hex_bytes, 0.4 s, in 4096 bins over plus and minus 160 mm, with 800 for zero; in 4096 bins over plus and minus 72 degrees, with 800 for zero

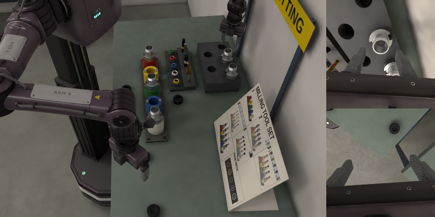R -106 863 475, -1 100 0, 76 1 -65, 110. L 317 991 1216, 0 100 0, 92 0 -40, 57. Base. Camera 1174, -1 78 63, 100 1 0

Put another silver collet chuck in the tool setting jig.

8008008008008008000007F0801A1F8008008007A9800800800
